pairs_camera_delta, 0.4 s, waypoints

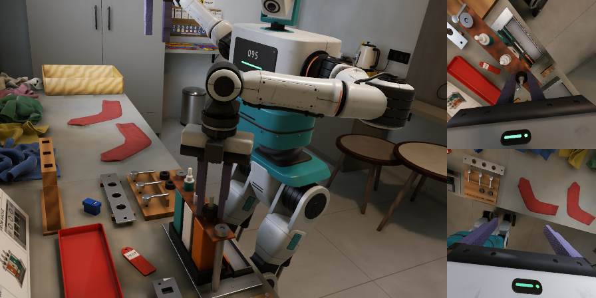R -217 -371 1213, -10 91 40, -54 -39 75, 128. L -25 119 749, -10 91 40, 98 15 -10, 31. Base. Camera 1362, 10 -91 -40

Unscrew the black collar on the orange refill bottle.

R: position x=-1 y=+0 z=+0 | L: position x=+0 y=+0 z=-1 rotation rx=+5.5 ry=-49.9 rz=-21.1 grip=-31 | base forward=+0 left=+0 turn_left=+0.0
